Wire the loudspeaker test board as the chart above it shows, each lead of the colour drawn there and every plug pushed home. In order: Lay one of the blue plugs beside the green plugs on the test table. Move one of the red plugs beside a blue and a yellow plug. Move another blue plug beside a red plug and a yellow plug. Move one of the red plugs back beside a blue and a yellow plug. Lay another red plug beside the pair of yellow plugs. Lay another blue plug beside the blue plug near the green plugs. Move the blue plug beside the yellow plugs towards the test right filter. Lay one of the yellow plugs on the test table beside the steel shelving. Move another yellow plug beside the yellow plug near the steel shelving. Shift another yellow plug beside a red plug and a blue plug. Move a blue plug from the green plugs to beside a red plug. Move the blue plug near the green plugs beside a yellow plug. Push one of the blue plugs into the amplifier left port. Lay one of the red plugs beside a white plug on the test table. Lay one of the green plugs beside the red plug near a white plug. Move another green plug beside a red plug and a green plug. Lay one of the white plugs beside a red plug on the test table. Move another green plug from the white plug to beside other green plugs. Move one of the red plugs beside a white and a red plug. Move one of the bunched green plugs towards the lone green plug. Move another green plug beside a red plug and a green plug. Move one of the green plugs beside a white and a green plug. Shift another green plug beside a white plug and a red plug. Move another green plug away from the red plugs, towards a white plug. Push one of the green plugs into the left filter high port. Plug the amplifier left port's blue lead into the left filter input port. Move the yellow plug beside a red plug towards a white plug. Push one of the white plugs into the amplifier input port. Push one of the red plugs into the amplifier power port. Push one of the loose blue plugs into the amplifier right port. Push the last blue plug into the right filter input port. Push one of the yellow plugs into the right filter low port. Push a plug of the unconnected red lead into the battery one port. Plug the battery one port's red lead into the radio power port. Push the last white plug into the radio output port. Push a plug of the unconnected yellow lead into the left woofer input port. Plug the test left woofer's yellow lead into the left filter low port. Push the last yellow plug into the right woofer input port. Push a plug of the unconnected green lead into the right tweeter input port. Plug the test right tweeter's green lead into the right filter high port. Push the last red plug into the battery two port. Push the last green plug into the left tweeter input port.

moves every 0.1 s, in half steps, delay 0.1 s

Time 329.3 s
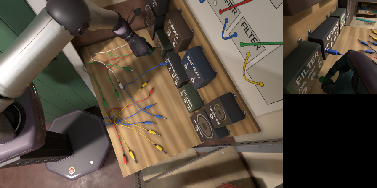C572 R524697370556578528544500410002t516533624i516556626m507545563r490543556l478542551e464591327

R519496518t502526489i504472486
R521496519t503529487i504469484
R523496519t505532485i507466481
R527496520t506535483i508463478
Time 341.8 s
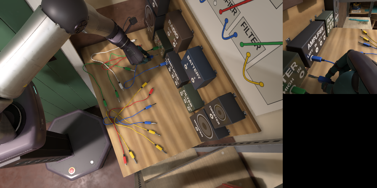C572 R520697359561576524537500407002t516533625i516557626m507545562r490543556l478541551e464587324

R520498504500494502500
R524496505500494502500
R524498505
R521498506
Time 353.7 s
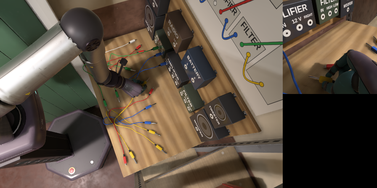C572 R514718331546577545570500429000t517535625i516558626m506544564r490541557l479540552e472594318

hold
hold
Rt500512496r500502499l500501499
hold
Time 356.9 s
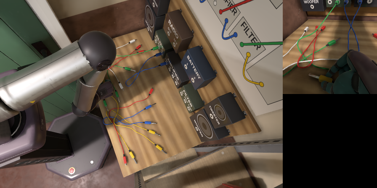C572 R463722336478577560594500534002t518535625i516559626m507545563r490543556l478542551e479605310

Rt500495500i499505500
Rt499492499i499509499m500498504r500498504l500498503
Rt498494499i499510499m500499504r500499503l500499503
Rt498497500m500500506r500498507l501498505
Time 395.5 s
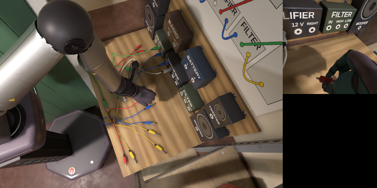C572 R521709316516594531589500454001t516535624i516558625m507545563r490542556l478542551e471576305

hold
R498486498
R498472498
R498446498
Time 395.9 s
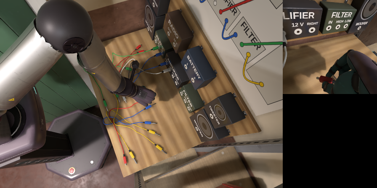C572 R521708316516594530589500454001t516535624i516558625m507545563r490543556l478542551e470575305

R498424498502502500500
R492406498502506498500
R482400496504510499500
R472410498509520496500
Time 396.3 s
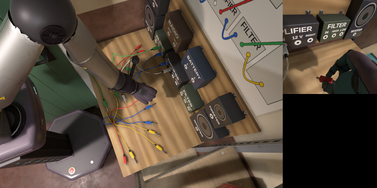C572 R521697316517594531588500453001t516535624i516558625m507545563r490543556l478542551e465567304

R463426501512528492500
R464450507514536491500t502511497i502489497
R470470514515540489500t502513496i502487496
R489486522515542487500t502515495i503485495
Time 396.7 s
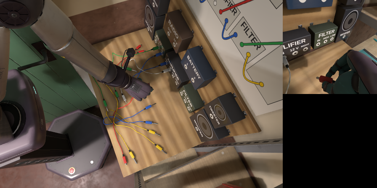C572 R516686317525591533580500440001t516535624i516558625m507545563r490543556l478542551e455557305

R508496528515544485500t501513496i502487496
R530504533515544485500t501509497i501492497
R543508531513544484500
R551510531511544484500
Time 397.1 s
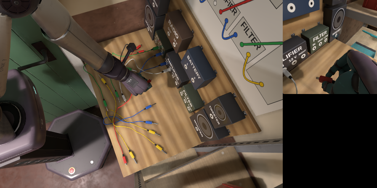C572 R518685321540585533564500423001t517535624i516558625m507545563r490543556l478542551e452558312

R553510531512544482500
R555512530510542482500
R553518529510538484500
R550528527507532485500
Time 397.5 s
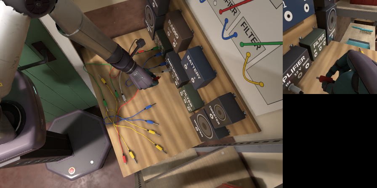C572 R527686326555579527544500410001t517535624i516558625m507545563r490543556l478542551e455566318

R545538521504526489500
R538544516504516493500
R530546512
R521540506
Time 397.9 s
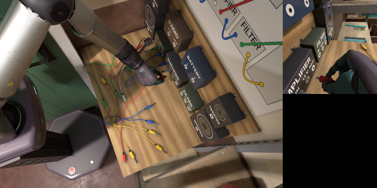C572 R535692330563575521532500405001t517535624i516558625m507545563r490543556l478542551e459575322

R513530505
R508518502
hold
hold
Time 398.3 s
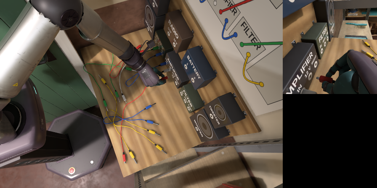C572 R537697331563575521531500405001t517535624i516558625m507545563r490543556l478542551e462581324

hold
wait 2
R504498499
R510498500500500498500
R516498503
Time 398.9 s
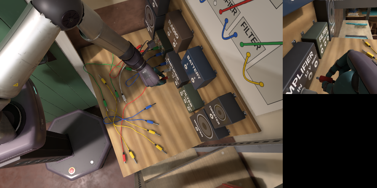C572 R538697331563575521532500405001t517535624i516558625m507545563r490543556l478542551e462582324

R520498504501502496500
R521498506e503512505
R517498506e503512505
R515498507e501510504
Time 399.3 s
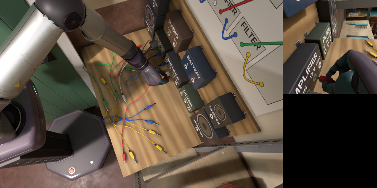C572 R541697332564574521531500405001t517535624i516558625m507545563r490543556l478542551e463583324

R509498506
Ri502490497
Rt501511497i502487496
Rt501513496i502485495
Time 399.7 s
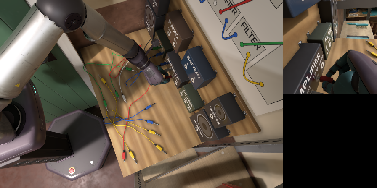C572 R542697333564574520531500405001t516536624i516559625m507545563r490543556l478542551e463584324

Rt502515495i503483494
Rt502517494i503481493
Rt503519492i504480491
Rt503523490i505476489
R504498503t505532484i507467482
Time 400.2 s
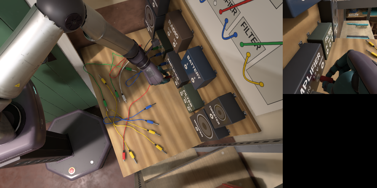C572 R542697333564574520530500405000t516536624i516558625m507545563r490543556l478542551e463585324

R507498506t504533483i506466480
R509498508
R514496511i507465480
R518496514
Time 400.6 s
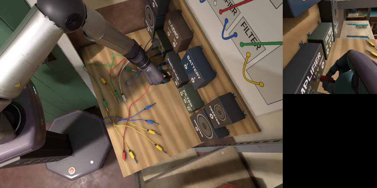C572 R542697333564574520530499405000t516537623i516558625m507545563r490543556l478542551e463585324

R520496514
R521496515
R521496515t505533483i507465480
R520498514
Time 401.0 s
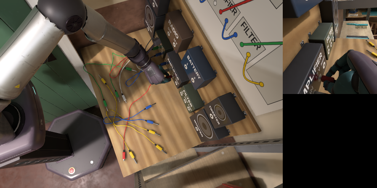C572 R543697334564574519530499405000t514538623i516559625m507545563r490543556l478542551e464586324

hold
hold
hold
hold
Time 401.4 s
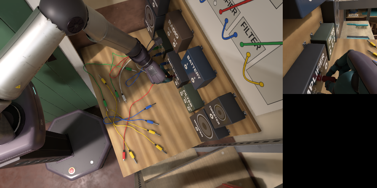C572 R545697334564574519530499404000t511540622i516560626m507545563r490543556l478542551e464586324

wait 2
R505498505
R502498500t506524489i505471487
R500498498t502508497i501490497
Rt500499500i500501500
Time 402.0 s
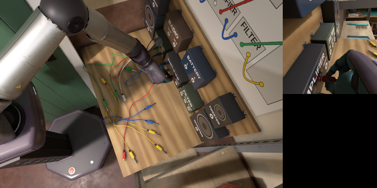C572 R545697334564574520530499405000t511539622i516560626m507545563r490543556l478542551e464586324

Rt500497500i500503500
Rt500495500i500504500
Rt503492501i500503499m500499505r500500503l501498502
Ri499503499m500499504r500499504l501498503
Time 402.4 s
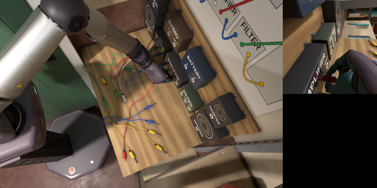C572 R545697334564574520531500405003t510536622i516564626m507545563r490543556l478542551e464586324

Rt503495502i499500500m500499508r500498507l501498506
Rt503497501r500499504l500499505
R495494497t502497501i500498500m500501504r499501503
R489488496t502497501m500500502r500500502l500500502
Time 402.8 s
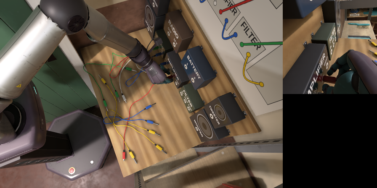C572 R545697334564574521531500405009t514530624i515566626m507543571r490541562l479539557e464586324

R476476489m500500502r500500502l500500502
R460466484t501497501
R440458473t499500500m499500502r500499501
R423454466i500501500r500499501
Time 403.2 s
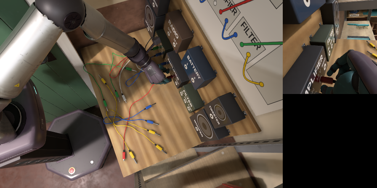C572 R542694333564574521531500405012t516527625i515565625m507543573r490541564l478539559e462582323

R408456450500498502500
R399462434500496502500r500500501
R399472416500494502500r500500501
R404484402500492502500
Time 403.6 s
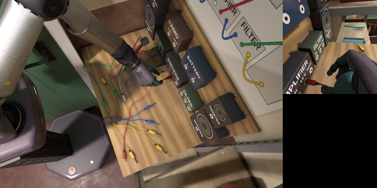C572 R529687327564574521532500405012t515527625i515566625m506543574r490540565l478539560e456571322

R413502396500490502500
R423522398499490504500
R433548409499488504500
R442572423499488504500
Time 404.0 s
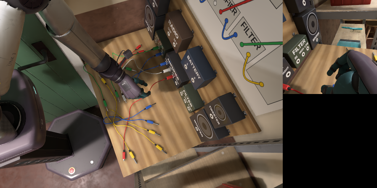C572 R516687312562575524537500407012t515527625i515566625m506543574r490540566l478539560e452565320

R456588438499490504500
R465592452500490502500
R474578466500492502500
R483558476
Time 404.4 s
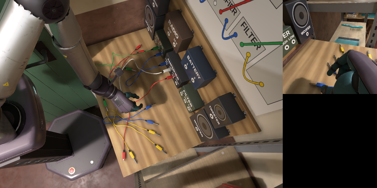C572 R508699302559576527542500409012t515528625i515566625m506543574r490540566l478539560e459575321

R489534485
hold
hold
hold
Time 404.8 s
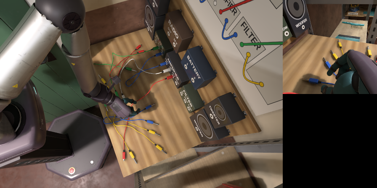C572 R506706299558576529544500410012t515528625i515566625m506543574r490540566l478539560e463583323

hold
R508504500500498500500
R518512502500496500500
R536524503500494500500e512526500
R550536504500492500500
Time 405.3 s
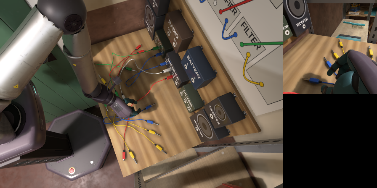C572 R507708299558576529545500411012t515528625i515566625m506543574r490540566l478539560e464584323

R558544506500490500500
R560548506500490500500
R550548506500492500500
R538546506500494500500
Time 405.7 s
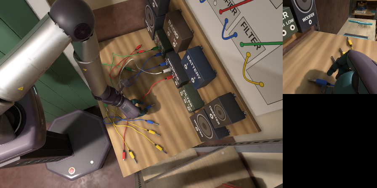C572 R516714301556576532549500413012t515528625i515566625m506543574r490540566l478539560e467590322

R524540503
R512534500
R504526499
R500518500
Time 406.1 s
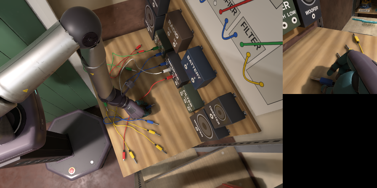C572 R520721302556576533551500414012t515528625i515566625m506543574r490540566l478539560e470597322

hold
hold
hold
Rt499506500i500495500
hold
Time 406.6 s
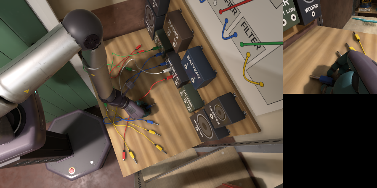C572 R520722302556576533551500414012t516528625i515566625m506543574r490540566l478539560e471599322

Rt499506500i500495500
Rt499507499i501495500
Rt499506499i501495500
Rt499506499i501495500
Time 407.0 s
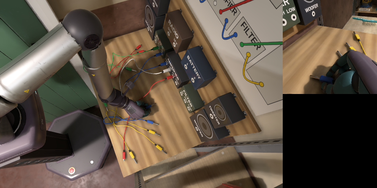C572 R520723302556576533551500414003t516533625i516560626m506543574r490540566l478539560e471599322

Rt499506498i500495498
Rt500513495i502487495m500500497r500500497l501500498
Rt501521492i503480491
Rt500519493i503483493m501500497r500500497l501501497
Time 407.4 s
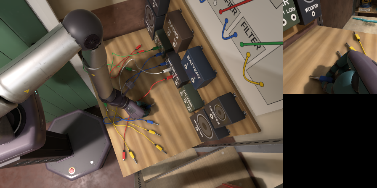C572 R520723302556576533551500414001t517535625i516558625m506543574r490540566l479539559e471599322

R500496498t500511496i502490496m501500497r500500497l501500497
R500490498t499509497i501492497m500500497r500500497
R499476496m500500497r500500497l500500498
R495458495t500509497m500500497r500500497l500500498
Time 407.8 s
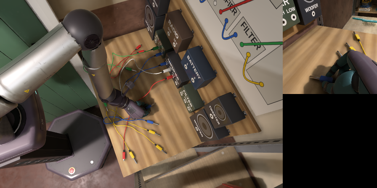C572 R520722302556576533551500414001t516536624i516559625m507544570r490540561l479539556e471599322

R491448494m500500497l500500498
R489448494m500500497r500501497l500501498
R491460494
R495474495t501509497m500500497l500501498
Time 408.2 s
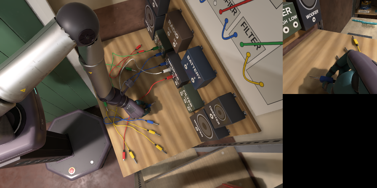C572 R519716301556576533551500414001t515535624i516559625m507544566r490540558l479540553e469592321

hold
Rm500501498r499501499l500501499
hold
hold
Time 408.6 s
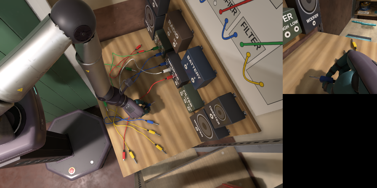C572 R519713301556576533551500414001t516535624i516559625m507544563r490541557l478541551e468589320

R498488498r500501499
R498472498
R498446498e478448498
R498420500
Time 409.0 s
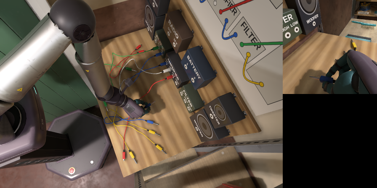C572 R519711301556576533551500414001t516535624i516559625m507545563r490542556l478541551e468588320

R503396505500502500500
R510384512502506498500
R523392529503512496500
R535410548503518495500
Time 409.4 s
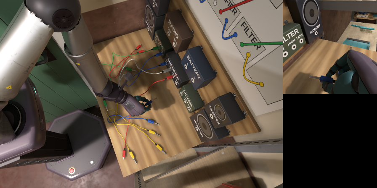C572 R519698302556576532550500414001t516535624i516559625m507545563r490543556l478541551e461574319

R549444567503524495500t502510497i502490497
R560478578503526495500t502509498i502491497
R560514576505524495500
R555538562505520497500i501491497
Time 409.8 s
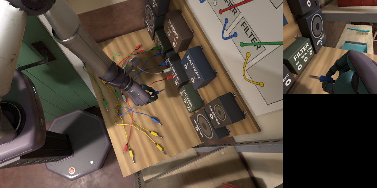C572 R526686310562574527541500409001t516535624i516559625m507545563r490543556l478541551e453567321

R544550544503512496500
R534550525
R524542513
R515532505
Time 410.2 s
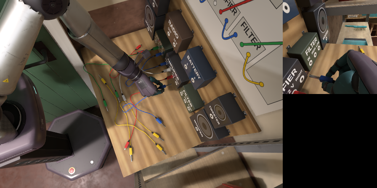C572 R534693319565573523533500406001t517535625i516559625m507545563r490543556l478541551e456577326

R508518502
hold
hold
hold
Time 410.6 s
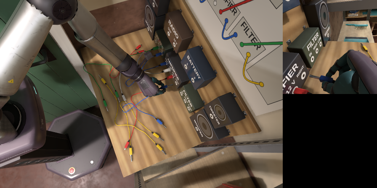C572 R536697320565572523533500405001t517535625i516559625m507545563r490543556l478541551e458581327

hold
R504498499500498502500
R512498500499496504500
R520498504499494506500
R524498505499492506500
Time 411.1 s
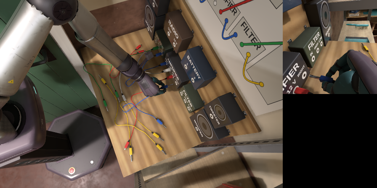C572 R537697320564573523534500406001t517535625i516559625m507545563r490543556l478541551e459581326

R524498505
R521498506
R518498504
R514498503
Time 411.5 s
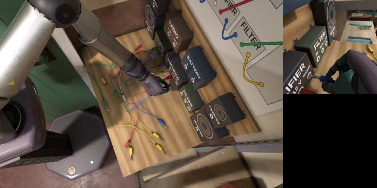C572 R541697322562575525537501407001t517535625i516559625m507545563r490543556l478541551e460581325

hold
hold
hold
hold
